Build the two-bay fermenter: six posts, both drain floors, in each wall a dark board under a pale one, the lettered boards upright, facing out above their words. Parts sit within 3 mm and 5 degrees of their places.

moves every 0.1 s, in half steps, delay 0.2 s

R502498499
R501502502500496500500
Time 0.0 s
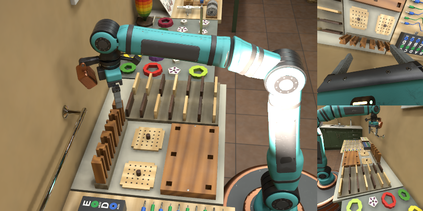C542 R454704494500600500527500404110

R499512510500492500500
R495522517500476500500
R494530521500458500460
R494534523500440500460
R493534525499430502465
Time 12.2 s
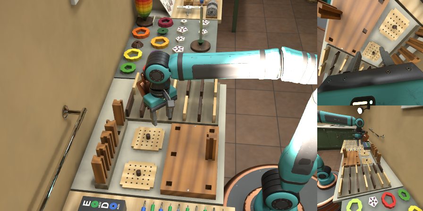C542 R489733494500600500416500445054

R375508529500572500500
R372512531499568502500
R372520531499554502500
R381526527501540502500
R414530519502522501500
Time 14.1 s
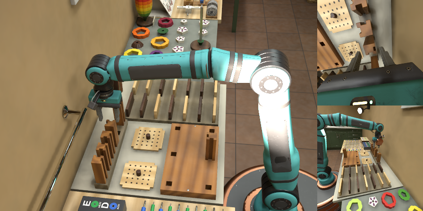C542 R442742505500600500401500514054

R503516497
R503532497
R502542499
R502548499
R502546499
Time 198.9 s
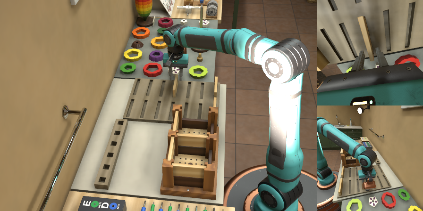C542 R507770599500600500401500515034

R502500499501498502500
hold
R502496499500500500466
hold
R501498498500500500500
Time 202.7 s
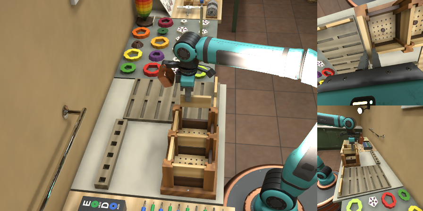C542 R517733521500600500486500401011

R502508501
R502512501
R502514501
R502518501
R502522501
R502530501
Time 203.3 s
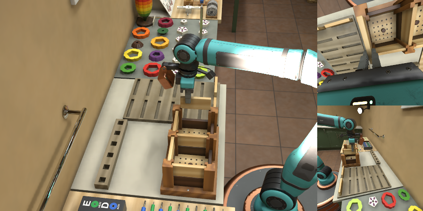C542 R517735521500600500486500401011

R502536499
R502540499
R502540499
R502536501
R502532501
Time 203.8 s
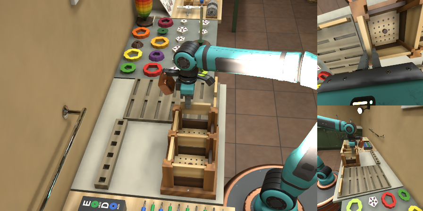C542 R517743521500600500486500401011

R504522501
R502514501
hold
hold
hold
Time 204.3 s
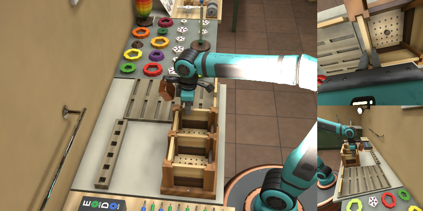C542 R517751521500600500486500401011

R502498499500500500523
hold
hold
hold
hold
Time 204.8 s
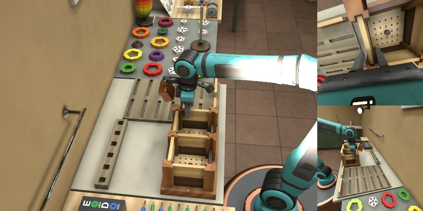C542 R517751521500600500486500401034

hold
R504482501
R505460505
R511426520500506500500
R520406540500516500500
R536412569500536500500
R550436594500554500500
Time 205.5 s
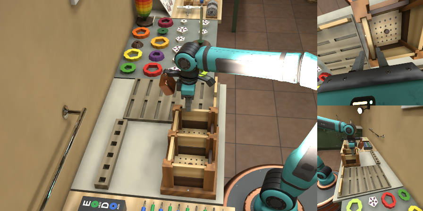C542 R518742524500600500483500401034

R559466608500566500500
R561488613502572501500
R561500615502574499500
R559508615502574499500
R559514615501574498500
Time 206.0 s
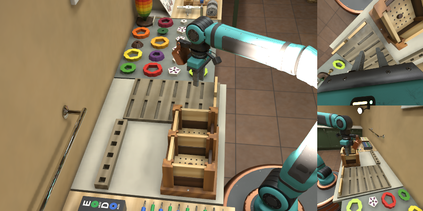C542 R530731546499600499440499420034

R560522613502574499500
R560530611502576499500
R557542608502574499500
R554560603502572499500
R550578594501568498500
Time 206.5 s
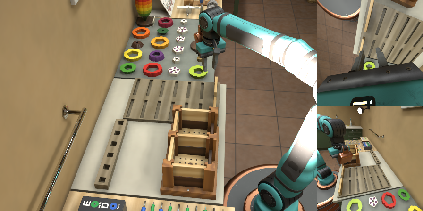C542 R543736573499600499405499470034

R542598575501554498500
R532610554502536499500
R519596530502518499500
R510566511
R503534503
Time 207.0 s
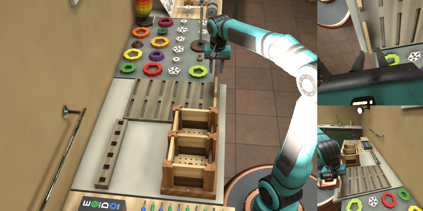C542 R553757591500600500401500513034

hold
hold
hold
R502506499
R502518499
R502532499
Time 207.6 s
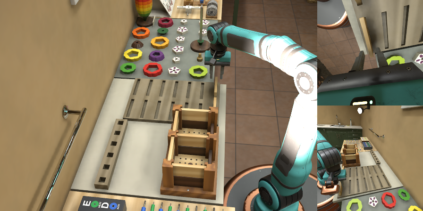C542 R553763592500600500401500514034

R502538499
R502532499
R502520499
R502508499
hold
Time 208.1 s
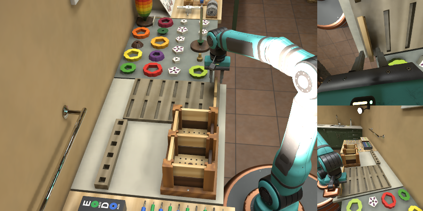C542 R553770592500600500401500514034

hold
R502498499499500502466
hold
hold
hold
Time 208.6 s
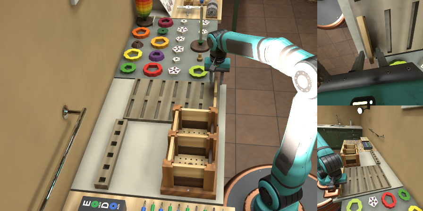C542 R553771592500600500401500514025

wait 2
R502482499
R502462499
R501426496
R501396490
R496376466
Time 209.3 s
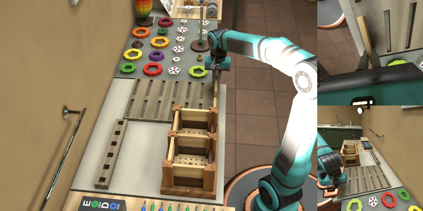C542 R553769592500600500401500514011

R493376440
R487390408
R484410386
R482434369
R480452361
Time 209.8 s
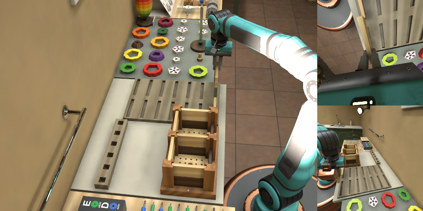C542 R552743582500600500401500514011

R480468356
R480478354
R479486352
R479492352
R480498361
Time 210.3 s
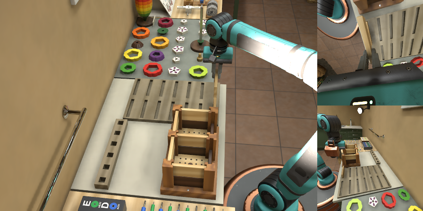C542 R547731550500600501401500514011

R482500369
R482502378
R483500384
R483502390
R483502392
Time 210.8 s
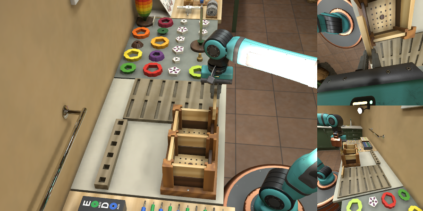C542 R542730517500600501401500514011

R482502394
R482502394
R484504395
R484504395
R485506414
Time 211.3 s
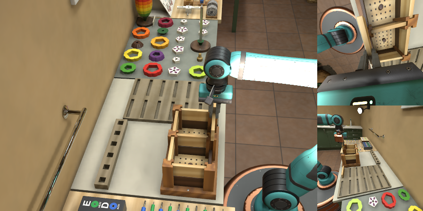C542 R538731491500600501401499514011

R489508437
R493508465
R496508484498500499500
R499506496
hold
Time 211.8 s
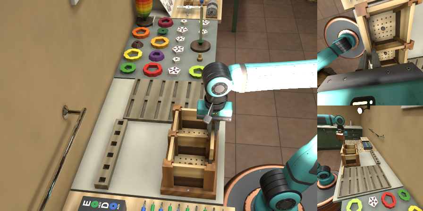C542 R535732473500600500401499514011

hold
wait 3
R499500502
hold
hold
hold
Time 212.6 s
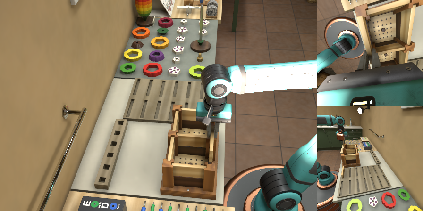C542 R535733473500600500401500514011

R500504500
R500508500
R500512500
R502514501
R502518501
R500522500
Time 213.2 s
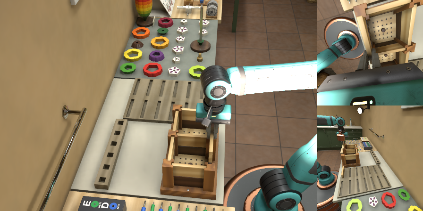C542 R535735473500600500401500514011

R500530500
R500538500
R502540501
R501540502
R501536502
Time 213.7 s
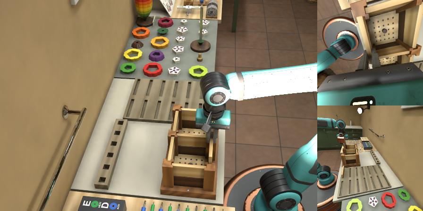C542 R535741473500600500401500514011

R500532500
R500524500
R502514501
R502506501
hold
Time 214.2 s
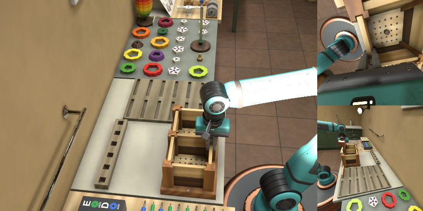C542 R535750473500600500401500514011

hold
R500500500500500500523
hold
hold
hold
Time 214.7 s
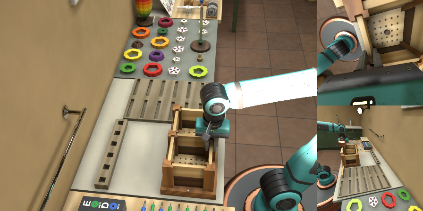C542 R535751473500600500401500514028

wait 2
R502482501
R501462502
R504442516
R505434534
R511446563
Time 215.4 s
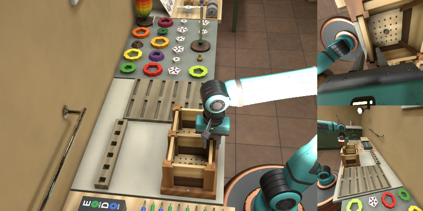C542 R535747473500600500401500514034

R515466586
R519484602
R519492608
R519498610
R518502612
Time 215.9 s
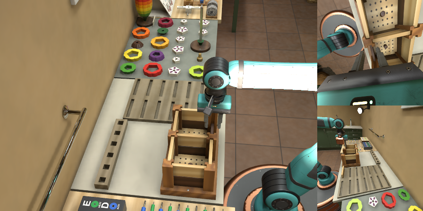C542 R538737491500600499401500514034

R518504614
R519508617
R520514621
R521520625
R522530630
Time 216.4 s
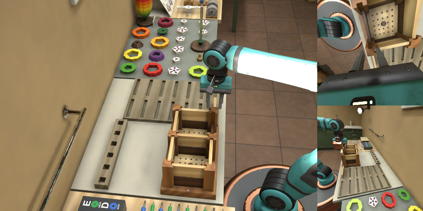C542 R542738517499600499401499514034

R522546636
R522568630
R519590608
R515596578
R509580544
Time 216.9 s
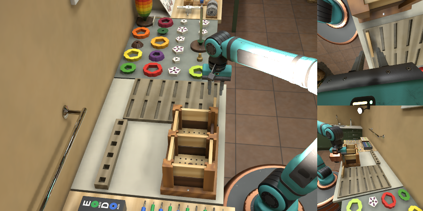C542 R546749547499600499401499514034

R506552518
R503524503
hold
hold
R502500501
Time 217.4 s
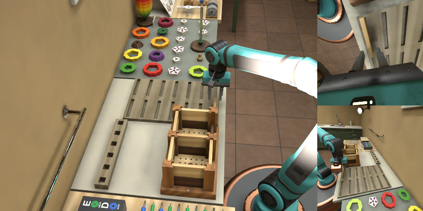C542 R548763555500600500401500514034

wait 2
R502506499
R504516499
R504530501
R502538501
R502534501
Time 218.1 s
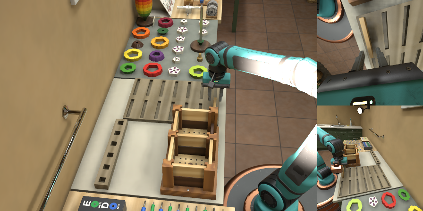C542 R548765555500600500401500514034

R502520499
R502508501
hold
hold
R502498499500500500466
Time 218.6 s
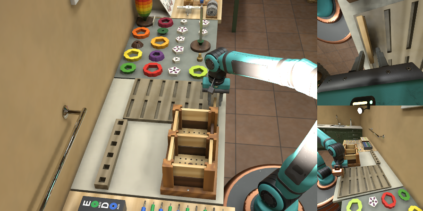C542 R548771555500600500401500514034

hold
hold
hold
hold
hold
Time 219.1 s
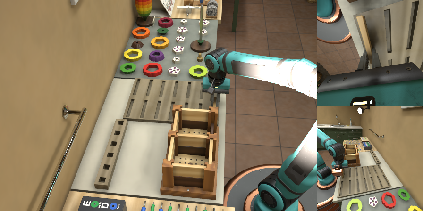C542 R548771555500600500401500514011

hold
hold
R502496499
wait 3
R502484501
R502464501
R502428501
R502398501
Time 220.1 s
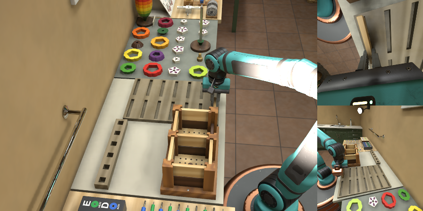C542 R548771555500600500401500514011

R502372499
R502362492
R497364470
R492380442
R485410405
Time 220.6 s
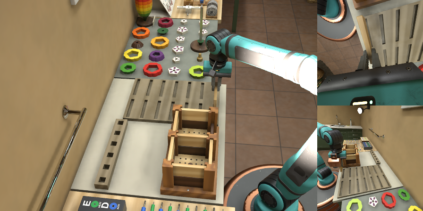C542 R548747555500600500401500515011

R482440380
R480470369
R480490371
R479506375
R482514380
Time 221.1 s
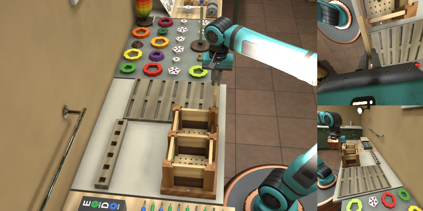C542 R544727533500600501401500515011

R485522405
R491526440
R495522472
R499516489
R501508498
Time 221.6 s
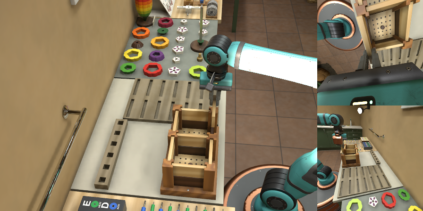C542 R540730509500600501401500514011

hold
hold
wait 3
R499500502
hold
hold
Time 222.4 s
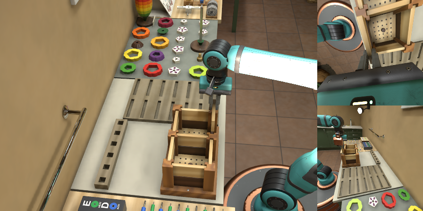C542 R540733507500600500401500514011

hold
R502504501
R499508502
R499514502
R499516502
R502518501
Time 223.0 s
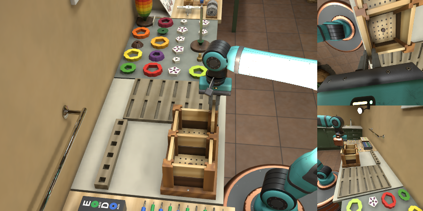C542 R540734507500600500401500514011

R502520501
R502528501
R502536501
R502542501
R500542500
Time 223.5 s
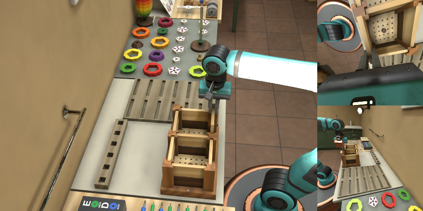C542 R540739507500600500401500514011

R502538501
R502532501
R502522501
R499514502
R499506502
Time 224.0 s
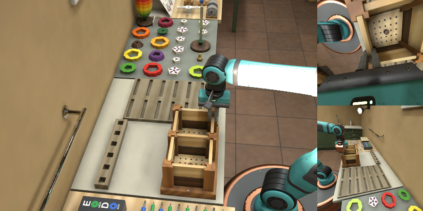C542 R540749507500600500401500514011

hold
hold
R502498501500500500523
hold
hold
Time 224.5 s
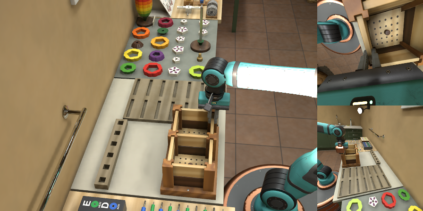C542 R540751508500600500401500514011

hold
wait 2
R502482501
R502458501
R504418499
R511386499500500500536
